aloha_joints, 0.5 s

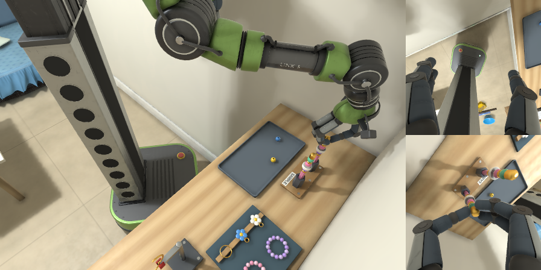R joints 17 18 69 8 -61 163, 563 -365 143, -24 1 -97, -97 3 24, 8, tips 0 -13 129, 12 11 129, -12 14 131. L joints -29 -19 126 30 -78 131, 318 23 255, 2 -2 -100, 18 -98 2, 126, tips 0 75 145, 12 -74 147, -12 -74 147. Torso joints 842. Base. Camera 202 -733 669, 6 64 -77, 99 -13 -3
[-0.515, -0.336, 2.191, 0.532, -1.364, 2.278, 1.00, 0.000, 0.075, 0.145, 0.012, -0.074, 0.147, -0.012, -0.074, 0.147, 0.300, 0.308, 1.196, 0.135, -1.069, 2.838, 0.07, 0.000, -0.013, 0.129, 0.012, 0.011, 0.129, -0.012, 0.014, 0.131, 0.842, 0.000, 0.000, 0.000]

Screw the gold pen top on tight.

[-0.514, -0.336, 2.191, 0.532, -1.364, 2.278, 1.00, 0.000, 0.075, 0.145, 0.012, -0.074, 0.147, -0.012, -0.074, 0.147, 0.297, 0.301, 1.210, 0.100, -1.060, 2.918, 0.16, 0.000, -0.021, 0.129, 0.012, 0.020, 0.131, -0.012, 0.021, 0.130, 0.842, 0.000, 0.000, 0.000]
